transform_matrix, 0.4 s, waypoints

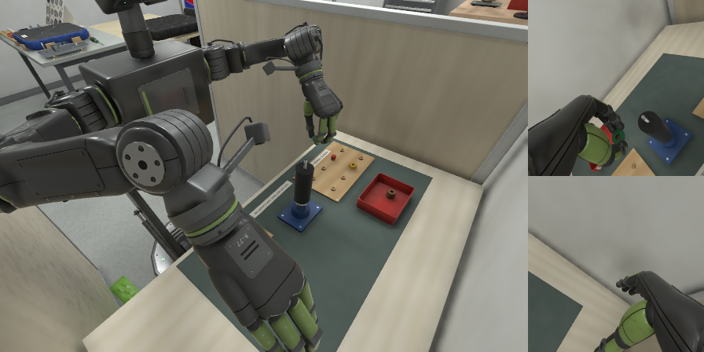R 653 -244 310, 0 0 -100, 100 0 0, 96, tips 15 -12 123, 21 106 124, 4 106 125, -13 107 122, -28 104 102. L 473 167 259, 2 -1 -100, -94 33 -3, 18, tips 15 -30 124, 24 -61 125, 6 -64 126, -10 -42 57, -22 -42 52. Base. Camera 739 -344 645, -49 55 -68, 77 64 -3
right matrix: 0.000 1.000 -0.003 0.653 1.000 0.000 -0.001 -0.244 -0.001 -0.003 -1.000 0.310; gripper: 0.096; thumb: 0.015 -0.012 0.123; index: 0.021 0.106 0.124; middle: 0.004 0.106 0.125; ring: -0.013 0.107 0.122; little: -0.028 0.104 0.102
left matrix: -0.333 -0.943 0.024 0.473 -0.943 0.333 -0.010 0.167 0.001 -0.026 -1.000 0.259; gripper: 0.018; thumb: 0.015 -0.030 0.124; index: 0.024 -0.061 0.125; middle: 0.006 -0.064 0.126; ring: -0.010 -0.042 0.057; little: -0.022 -0.042 0.052
base: 0.000 0.000 0.000

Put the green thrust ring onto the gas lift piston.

right matrix: 0.000 1.000 -0.002 0.654 1.000 0.000 0.000 -0.245 0.000 -0.002 -1.000 0.310
left matrix: -0.333 -0.943 0.020 0.480 -0.943 0.333 -0.008 0.112 0.001 -0.022 -1.000 0.260; gripper: 0.002; thumb: 0.015 -0.035 0.123; index: 0.023 -0.059 0.125; middle: 0.006 -0.060 0.124
